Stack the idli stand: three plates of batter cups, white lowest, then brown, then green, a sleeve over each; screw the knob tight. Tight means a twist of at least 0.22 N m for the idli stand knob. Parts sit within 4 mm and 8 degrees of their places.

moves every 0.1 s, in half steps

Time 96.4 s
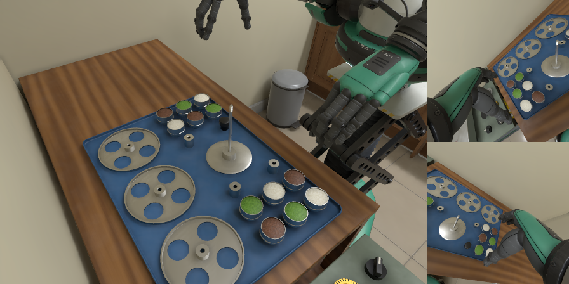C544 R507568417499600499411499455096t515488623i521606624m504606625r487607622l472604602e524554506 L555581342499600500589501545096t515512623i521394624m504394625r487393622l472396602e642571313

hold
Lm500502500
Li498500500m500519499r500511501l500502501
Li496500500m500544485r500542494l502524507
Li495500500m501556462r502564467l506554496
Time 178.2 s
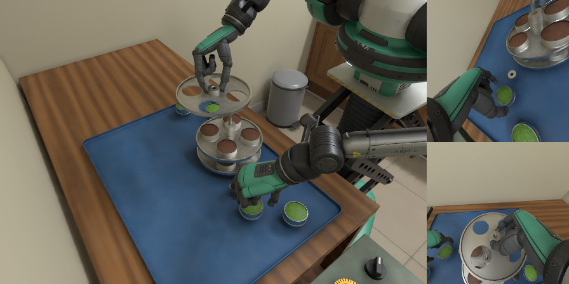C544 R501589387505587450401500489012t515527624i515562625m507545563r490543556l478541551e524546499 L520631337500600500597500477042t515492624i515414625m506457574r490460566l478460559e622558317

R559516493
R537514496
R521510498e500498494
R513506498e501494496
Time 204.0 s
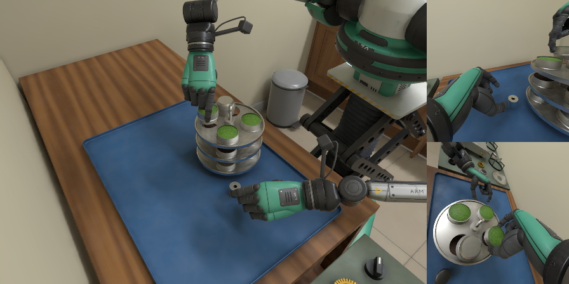C544 R495604386500600500497500400031t516515625i515577625m506545563r490543556l478542551e521555490 L516633343443568546582541541026t515482624i515425625m507457574r490460566l478461560e643589317

R488472524
R477476547500498500500
R469484570500494500500e505502549
R466506584500492497500e507512556
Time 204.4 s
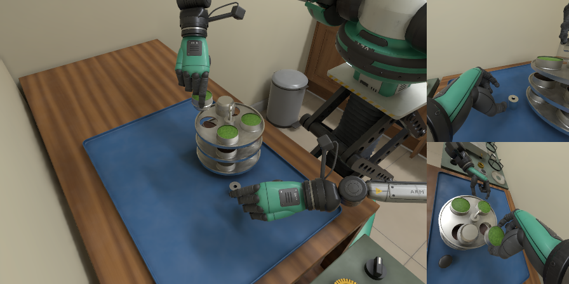C544 R491599396500600500499500400031t516515625i515577625m506545563r490543556l478542551e521554497 L516633343443568546582540541026t515482624i515425625m507457574r490460566l478461560e643589317

R470530585500492497500e508522558
R477556578500490500500
R489572570500488500500
R494578564500488500500
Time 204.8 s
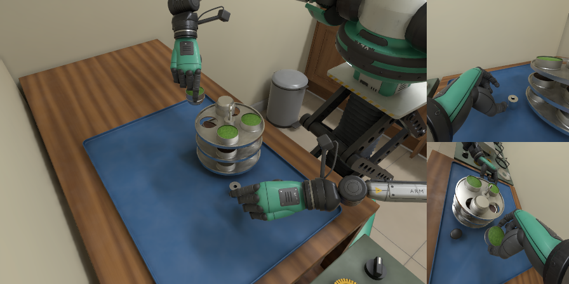C544 R486610413500600500507500400031t516515625i515577625m506545562r490543556l478542551e523561509 L516633343443568546582540541026t515482624i515425625m507457574r490460566l478461560e643589317

R497582561501490499500
R500580555501492499500e510526530
R499570547500492500500
R499554535
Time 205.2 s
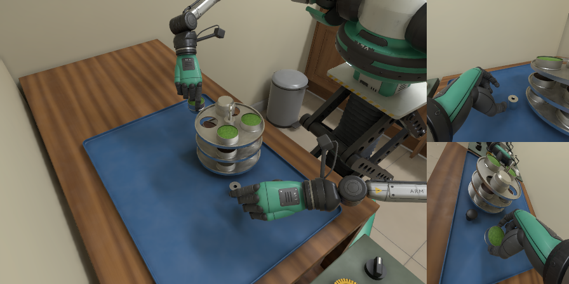C544 R485627425500600500513500401031t516515625i515577625m506545562r490543556l478542551e526567516 L516633343443568546582540541026t515482624i515425625m507457574r490460566l478461560e643589317

R500538525500498500500
R500522517500498500500
R500512508
R500506506
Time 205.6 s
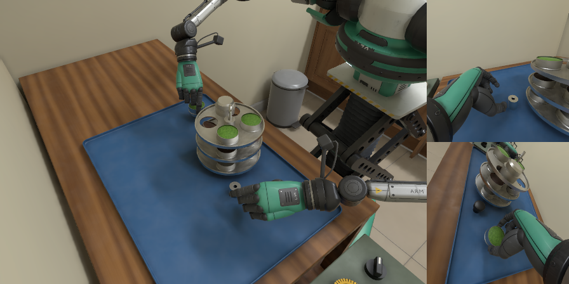C544 R485633429500600500515500401031t516515625i515577625m506545562r490543556l478542551e527570518 L516633343443568546582541541026t515482624i515425625m507457574r490460566l478461560e643589317

hold
hold
R500500500
Rt500518497
hold
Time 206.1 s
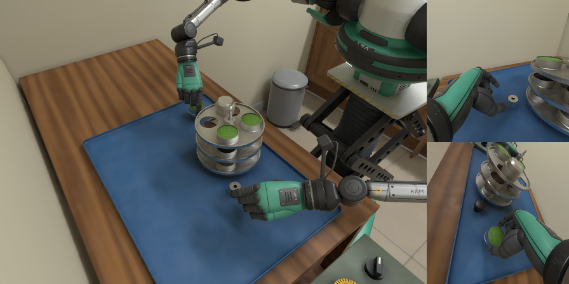C544 R485634429500600500515500401031t515515625i515577625m506545562r490543556l478542551e527570518 L516633343443568546582541541026t515482624i515425625m507457574r490460566l478461560e643589317

hold
R503508503
R504516504
R504516504
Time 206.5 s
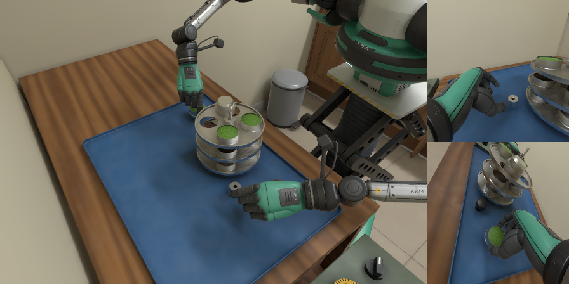C544 R486636429501600500515500401031t515515624i515577625m506545562r490543556l478542551e527571518 L516633343443568546582540541026t515482624i515425625m507457574r490460566l478461560e643589317

R501508501t501514498i502486498
Rt500505500i500495500
Rt500499500i500501500
Rt500499500i500501500
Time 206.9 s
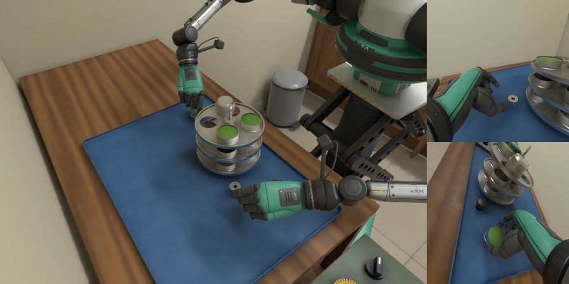C544 R486637430500600500515500401033t514513625i515579626m506545562r490543556l478542551e527571518 L516633343443568546582541541026t515482624i515425625m507457574r490460566l478461560e643589317

Rt500498500i500502500
Rt500498500i500502500
Rt500495500i500505500m500499502r500499501l500499501
Ri500505500m500499506r500500503l500500503
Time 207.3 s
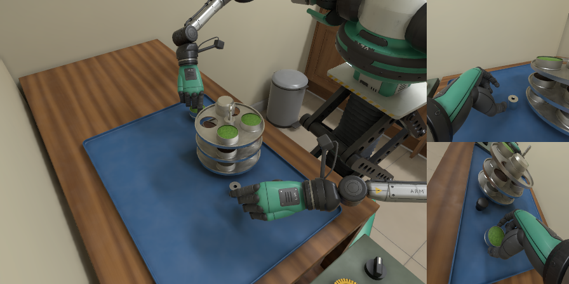C544 R486637430500600500515500401038t514510625i515582626m506544563r490542557l478541552e527571518 L516633343443568546582541541026t515482624i515425625m507457574r490460566l478461560e643589317

Rm500498507r500499504l501498505
Rm500499507r500497504l500499503
R501496499m500500506r500498506l501498505
R501482496
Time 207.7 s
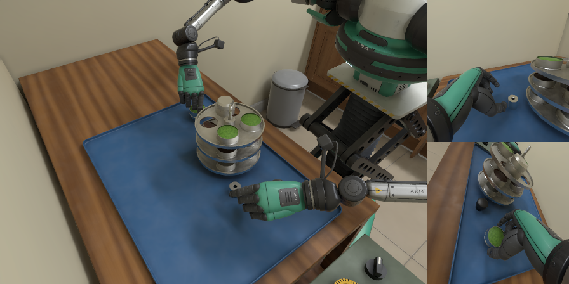C544 R486636429501600500515500401041t515508625i515585626m506543572r490540563l478539557e527571518 L516633343443568546582540541026t515482624i515425625m507457574r490460566l478461560e643589317

R501462490r500500504l501499503
R504438479500498503500m500500501l500500502e496474493
R506420467500498506500m500500501e494466489
R509412456499498507500r500500501e491464480
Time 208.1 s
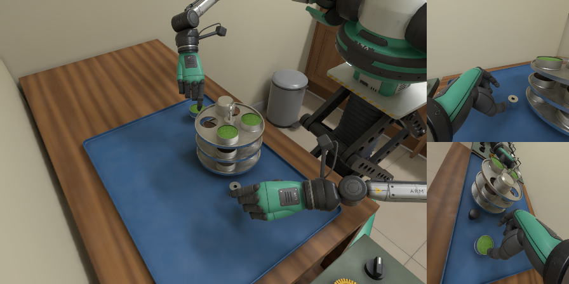C544 R487624425498600500516500401041t515508625i515585626m506543574r490540565l478539560e527566517 L515633343443568546582541541026t515482624i515425625m507457574r490460566l478461560e643589317

R513412449499496507500i500501500
R516418440499496510500
R517430433499496510500
R520460425497496509500
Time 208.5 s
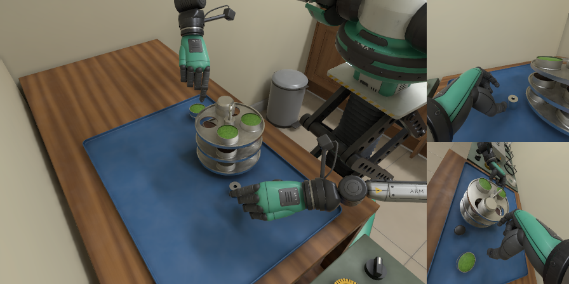C544 R490606411491600498519500402042t515508625i515586626m506543574r490540566l478539560e524560510 L516633343443568546582541541026t515482624i515425625m507457574r490460566l478461560e643589317

R521488420497498509500
R517508433499498507500e489490454
R513514454499498504500
R508512474
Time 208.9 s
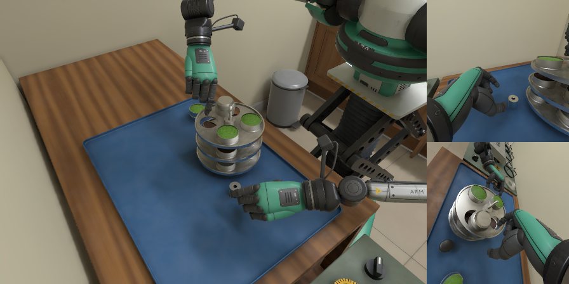C544 R493607398487599498520500402042t515508625i515586626m506543574r490540566l478539560e522558500 L516633343443568546582540541026t515482624i515425625m507457574r490460566l478461560e643589317

R504508487
R501504493
R501502496
hold
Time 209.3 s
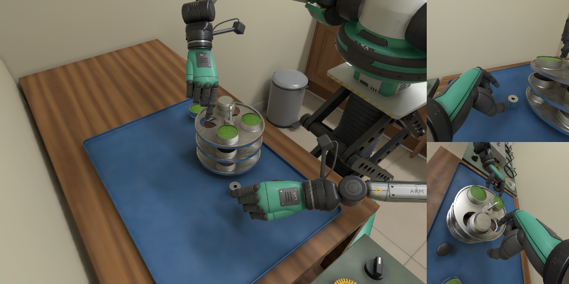C544 R493608396487599497520500402042t515508625i515586626m506543574r490540566l478539560e521559499 L516633343443568546582541541026t515482624i515425625m507457574r490460566l478461560e643589317

hold
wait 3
R501502499
R501506496
R500508494
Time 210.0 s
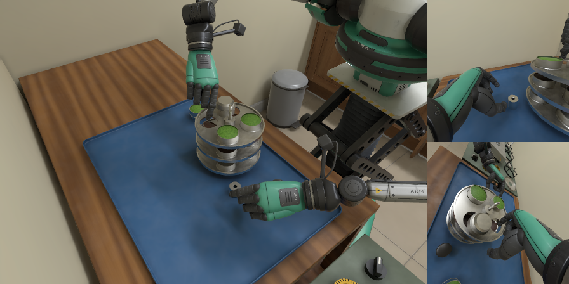C544 R494609396487599497520500402042t515508625i515586626m506543574r490540566l478539560e521559498 L516633343443568546582541541026t515482624i515425625m507457574r490460566l478461560e643589317

R499510496
R500510497
R501512499
R501512501
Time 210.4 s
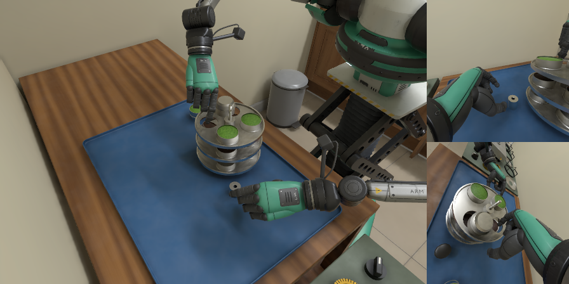C544 R493612395487599497520500402042t515508625i515586626m506543574r490540566l478539560e521560498 L516633343443568546582541541026t515482624i515425625m507457574r490460566l478461560e643589317

R501510501
R500508500
R500508500
R500508500
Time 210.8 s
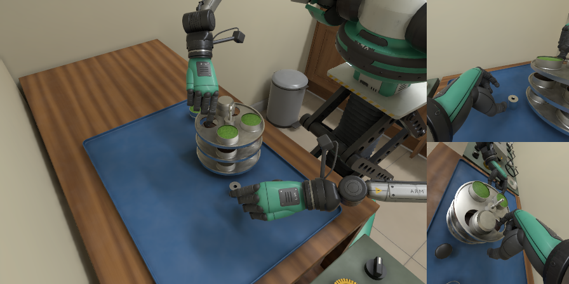C544 R493614395487599497520500402042t515508625i515586626m506543574r490540566l478539560e521561498 L516633343443568546582541541026t515482624i515425625m507457574r490460566l478461560e643589317

R499504499
R496502499
R494502497
Ri500501500
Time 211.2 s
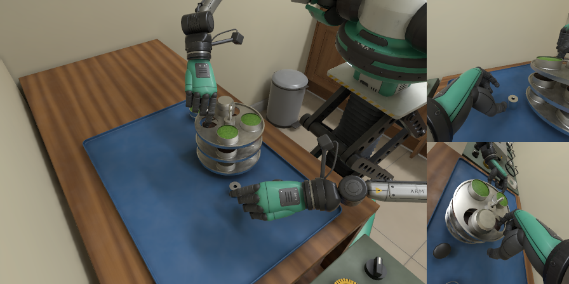C544 R492614395487599497520500402042t515508625i515586626m506543574r490540566l478539560e521561497 L516633343443568546582541541026t515482624i515425625m507457574r490460566l478461560e643589317

R497502497
R497500497
R497500497
R496502499
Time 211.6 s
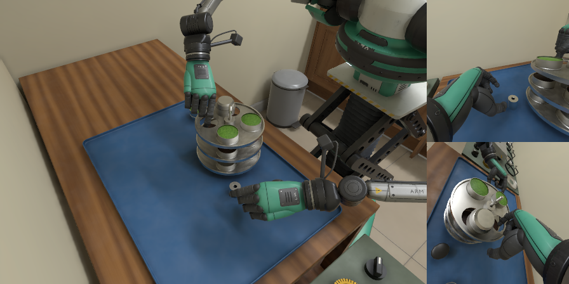C544 R492615394487599497520500402042t515508625i515587626m506543574r490540566l478539560e520562496 L516633343443568546582541541026t515482624i515425625m507457574r490460566l478461560e643589317

hold
R499502499
R499502499
R499504499
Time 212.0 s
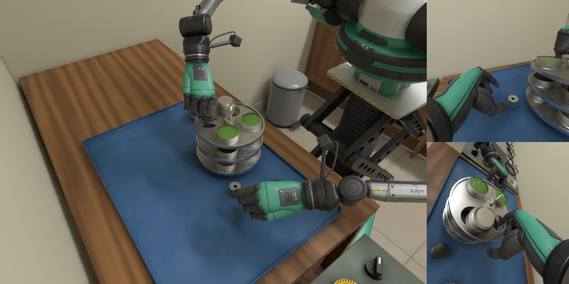C544 R491616394487599497520500402042t515508625i515587626m506543574r490540566l478539560e520562496 L516633343443568546582541541026t515482624i515425625m507457574r490460566l478461560e643589317

hold
hold
hold
R503492503
R506486506
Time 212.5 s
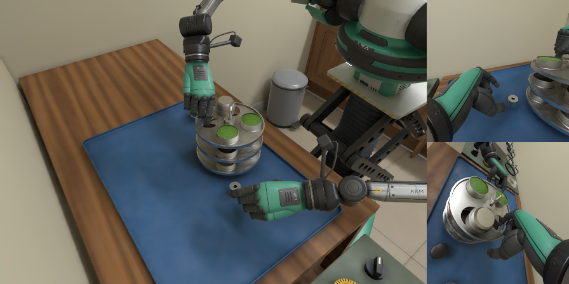C544 R491615394487599497520500402042t515508625i515587626m506543574r490540566l478539560e520562496 L515633343443568546582540541026t515482624i515425625m507457574r490460566l478461560e643589317

R504476507
R502470507
R497468517e505480515
R494470533e506486528
